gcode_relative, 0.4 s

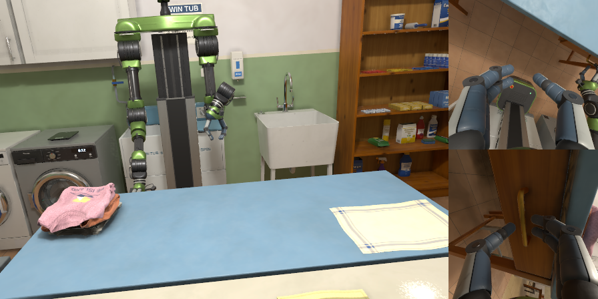R 651 -187 759, 95 0 -31, 31 0 95, 25, tips 0 -21 145, 12 21 146, -12 21 146. L 510 221 1032, 25 0 -97, 32 -94 8, 31, tips 0 25 145, 12 -23 146, -12 -23 147. Base. Camera 2039 145 1458, -95 7 -31, 9 99 -6

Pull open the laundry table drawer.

T1 G91 G1 X9.2 Y0.5 Z-2.4 A0.0 B0.0 C0.0 S25.7
